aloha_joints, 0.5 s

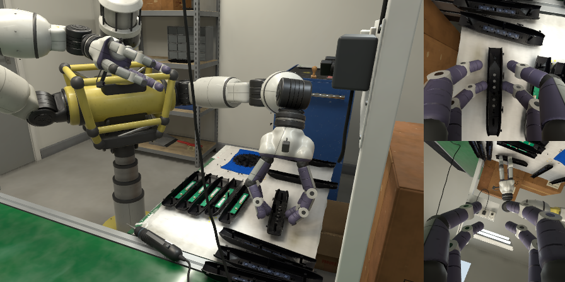R joints 151 44 -104 134 61 -54 -24, 644 -69 381, 86 44 -27, -51 79 -35, 59, tips 30 -43 234, 29 42 234, -29 42 235, -29 -42 235. L joints 103 17 -84 52 97 -78 77, 1017 130 38, 26 -31 -91, -75 -66 1, 59, tips 29 43 235, 29 -42 234, -29 -31 231, -29 31 231. Torso joints 308. Camera 1560 -431 533, -79 50 -35, 53 85 1
[1.797, 0.300, -1.470, 0.906, 1.701, -1.366, 1.338, 0.29, 0.029, 0.043, 0.235, 0.029, -0.042, 0.234, -0.029, -0.031, 0.231, -0.029, 0.031, 0.231, 2.632, 0.759, -1.818, 2.333, 1.072, -0.949, -0.422, 0.29, 0.030, -0.043, 0.234, 0.029, 0.042, 0.234, -0.029, 0.042, 0.235, -0.029, -0.042, 0.235, 0.308]

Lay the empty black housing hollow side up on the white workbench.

[1.808, 0.295, -1.462, 0.894, 1.703, -1.382, 1.335, 0.31, 0.029, 0.044, 0.234, 0.029, -0.044, 0.234, -0.029, -0.032, 0.230, -0.029, 0.032, 0.230, 2.632, 0.760, -1.817, 2.333, 1.071, -0.949, -0.422, 0.29, 0.030, -0.042, 0.234, 0.029, 0.043, 0.234, -0.029, 0.042, 0.234, -0.029, -0.042, 0.234, 0.308]
